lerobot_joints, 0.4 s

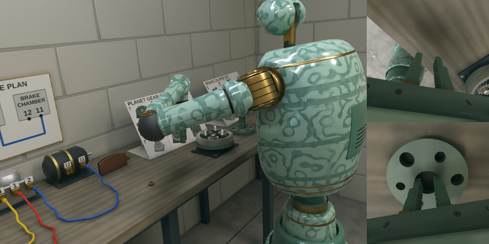R joints 78 58 -87 85 -126 89 -11, 511 -391 25, 0 -1 -100, 22 -98 1, 21. L joints 77 43 -67 118 126 -130 -28, 431 179 156, 1 -1 -100, 57 -82 1, 22. Torso joints 303. Base. Camera -350 1011 557, 65 -70 -28, -75 -66 -9
{"right_j1.pos": 77.9, "right_j2.pos": 58.2, "right_j3.pos": -87.1, "right_j4.pos": 84.6, "right_j5.pos": -126.2, "right_j6.pos": 88.9, "right_j7.pos": -11.0, "right_grip.pos": 19, "left_j1.pos": 76.7, "left_j2.pos": 43.3, "left_j3.pos": -66.8, "left_j4.pos": 118.1, "left_j5.pos": 126.0, "left_j6.pos": -129.9, "left_j7.pos": -28.2, "left_grip.pos": 20, "t1.pos": 302.7, "forward.pos": 0.0, "left.pos": 0.0, "turn_left.pos": 0.0}

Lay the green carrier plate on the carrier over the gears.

{"right_j1.pos": 83.5, "right_j2.pos": 58.1, "right_j3.pos": -85.8, "right_j4.pos": 96.0, "right_j5.pos": -129.6, "right_j6.pos": 99.4, "right_j7.pos": 4.1, "right_grip.pos": 33, "left_j1.pos": 76.5, "left_j2.pos": 43.4, "left_j3.pos": -66.7, "left_j4.pos": 118.2, "left_j5.pos": 125.9, "left_j6.pos": -129.8, "left_j7.pos": -28.3, "left_grip.pos": 20, "t1.pos": 303.1, "forward.pos": 0.0, "left.pos": -0.1, "turn_left.pos": 0.0}
